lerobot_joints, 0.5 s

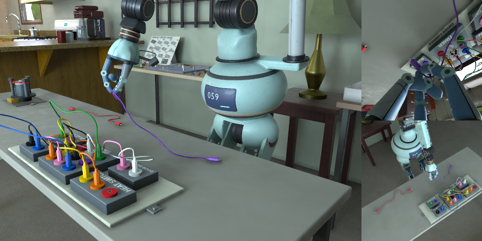R joints 7 23 124 -26 7 4, 456 -78 886, 32 -11 -94, 92 26 28, 14, tips 0 28 102, 6 2 142, -10 0 144. Torso joints 271. Base. Camera 977 730 1068, -67 -68 -28, -71 70 -1
{"j1.pos": 7.2, "j2.pos": 22.6, "j3.pos": 123.8, "j4.pos": -25.5, "j5.pos": 7.1, "j6.pos": 3.5, "grip.pos": 10, "thumb_x.pos": 0.0, "thumb_y.pos": 28.1, "thumb_z.pos": 102.3, "index_x.pos": 6.1, "index_y.pos": 1.7, "index_z.pos": 141.9, "middle_x.pos": -10.5, "middle_y.pos": -0.4, "middle_z.pos": 144.4, "t1.pos": 270.7, "forward.pos": 0.0, "left.pos": 0.0, "turn_left.pos": 0.0}

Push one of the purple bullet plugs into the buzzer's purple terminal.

{"j1.pos": 15.9, "j2.pos": 30.0, "j3.pos": 120.4, "j4.pos": -32.8, "j5.pos": -15.8, "j6.pos": 15.0, "grip.pos": 11, "thumb_x.pos": 0.0, "thumb_y.pos": 28.1, "thumb_z.pos": 101.9, "index_x.pos": -13.3, "index_y.pos": -1.5, "index_z.pos": 128.7, "middle_x.pos": 6.1, "middle_y.pos": -1.9, "middle_z.pos": 136.0, "t1.pos": 270.7, "forward.pos": -0.2, "left.pos": -0.1, "turn_left.pos": 0.0}
